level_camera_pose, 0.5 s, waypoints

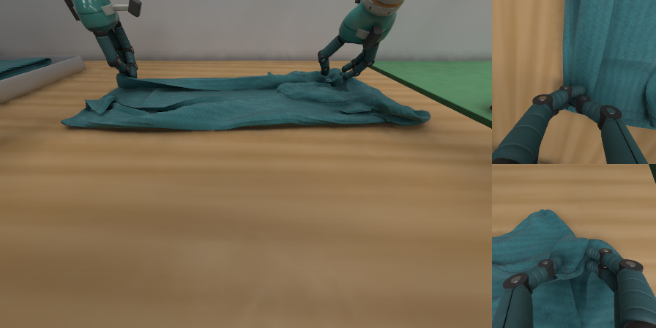R 226 117 478, 1 83 56, 100 -1 0, 35, tips 0 -26 145, 12 25 146, -12 25 146. L -283 117 460, 1 99 16, 15 16 -98, 0, tips 0 -1 143, 12 8 142, -12 -11 145. Base. Head 0 42. Camera 160, 0 67 74, 100 0 0
R556529369501583556600499500035t500500500i500500500m500500500 L429529365501599516515516402000t500500500i500500500m500500500 B500500500 E500500

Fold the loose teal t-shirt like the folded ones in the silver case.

R556528369501583556600499500038t500498500i500502500m500502500 L429529365501599516516516403000t500476483i500513492m500520491 E498499
